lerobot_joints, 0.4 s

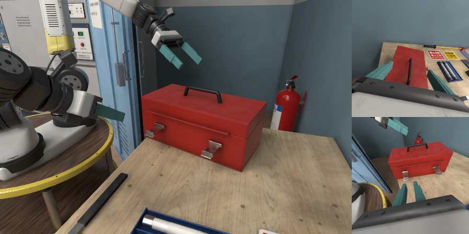R joints 38 1 18 132 55 63 46, 447 -87 1108, 23 80 -56, 97 -23 7, 22. L joints 38 -12 13 129 66 35 86, 547 235 1191, 78 -27 -57, -31 -95 3, 110. Camera 770 -518 1342, -31 85 -42, 94 34 0
{"right_j1.pos": 37.6, "right_j2.pos": 1.2, "right_j3.pos": 17.6, "right_j4.pos": 132.3, "right_j5.pos": 55.0, "right_j6.pos": 63.2, "right_j7.pos": 45.7, "right_grip.pos": 20, "left_j1.pos": 38.2, "left_j2.pos": -12.3, "left_j3.pos": 13.2, "left_j4.pos": 129.2, "left_j5.pos": 66.3, "left_j6.pos": 34.6, "left_j7.pos": 86.4, "left_grip.pos": 100}

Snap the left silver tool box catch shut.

{"right_j1.pos": 27.8, "right_j2.pos": 3.7, "right_j3.pos": 25.1, "right_j4.pos": 137.5, "right_j5.pos": 53.3, "right_j6.pos": 42.1, "right_j7.pos": 57.9, "right_grip.pos": 0, "left_j1.pos": 41.5, "left_j2.pos": -5.2, "left_j3.pos": 25.9, "left_j4.pos": 120.1, "left_j5.pos": 34.8, "left_j6.pos": 32.0, "left_j7.pos": 118.1, "left_grip.pos": 100}
